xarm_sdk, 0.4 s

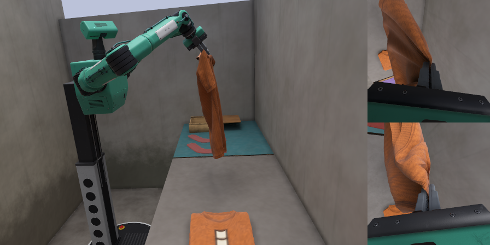R 678 -170 791, 54 35 -77, 82 0 58, 3. L 671 175 792, 55 -34 -76, 81 2 58, 3. Base. Camera 707 -1529 840, -12 95 -28, 99 10 -8
right.set_servo_cartesian([678.2, -170.1, 791.0, 143.1, -16.4, 102.2])
right.set_gripper_position(25)
left.set_servo_cartesian([671.2, 175.0, 792.3, 142.6, 16.6, 79.0])
left.set_gripper_position(20)
base.move(0.0, 0.0, 0.0)

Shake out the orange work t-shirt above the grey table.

right.set_servo_cartesian([678.3, -170.1, 791.4, 143.1, -16.3, 102.2])
right.set_gripper_position(0)
left.set_servo_cartesian([672.2, 175.5, 792.5, 142.6, 16.6, 79.5])
left.set_gripper_position(0)
base.move(0.0, 0.1, 0.0)
